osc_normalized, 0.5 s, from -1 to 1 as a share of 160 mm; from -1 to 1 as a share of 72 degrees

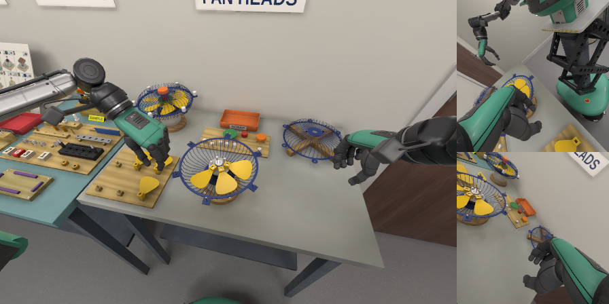R 427 -174 172, 0 0 -100, 90 43 0, 30, tips 15 24 125, 21 69 126, 4 70 126, -12 70 122, -27 72 109. L 367 275 154, -4 2 -100, 17 99 1, 11, tips 15 -28 125, 15 -66 125, 6 -44 74, -10 -40 66, -21 -39 59. Base. Head 13 42. Camera 110 19 512, 68 17 -72, 22 -97 -1

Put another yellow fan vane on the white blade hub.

[0.000, 0.000, 0.000, 0.000, 0.000, 0.000, 0.37, 0.000, 0.000, 0.000, 0.000, 0.000, 0.000, 0.000, 0.000, 0.000, 0.000, 0.000, 0.000, 0.000, 0.000, 0.000, -0.126, 0.368, -0.455, -0.012, 0.010, 0.121, 0.76, 0.000, 0.000, 0.000, 0.000, 0.000, 0.000, 0.000, 0.000, 0.000, 0.000, 0.000, 0.000, 0.000, 0.000, 0.000, 0.000, 0.000, 0.000, 0.000, 0.000]
